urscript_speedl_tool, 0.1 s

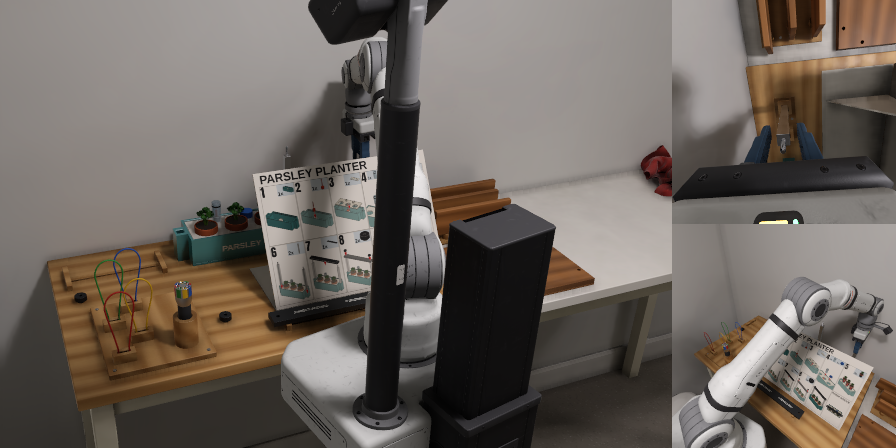R 83 791 1872, 6 100 4, 39 1 -92, 36. Base. Camera 984, 1 46 89, 100 -3 0

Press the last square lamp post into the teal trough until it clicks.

speedl(in_tool([-0.002, -0.001, 0.004, 0.00, 0.00, 0.00]), a=5)
rq_move(254)
set_base([0.000, 0.000, 0.00])
